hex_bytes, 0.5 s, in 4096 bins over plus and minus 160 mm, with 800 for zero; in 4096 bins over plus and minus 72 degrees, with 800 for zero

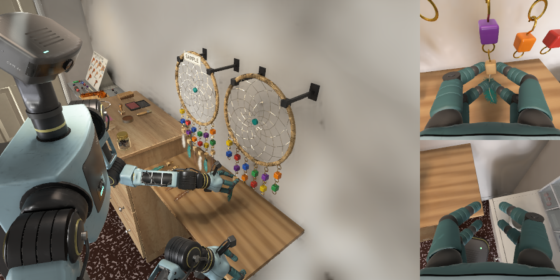R 64 712 421, 58 77 28, 43 0 -90, 29, tips 19 -22 131, 19 23 131, -19 22 131, -19 -22 131. L 90 734 814, 81 42 41, 45 0 -89, 12, tips 19 16 130, 19 -13 130, -19 -8 128, -19 6 128. Base. Camera 874, 0 54 84, 100 1 0

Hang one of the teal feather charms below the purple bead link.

8008007FF800800800BD28008008008008008008008008008008008008157FD7EB80080C803FFF80084882280077785D8007BF83180084E82E800800800
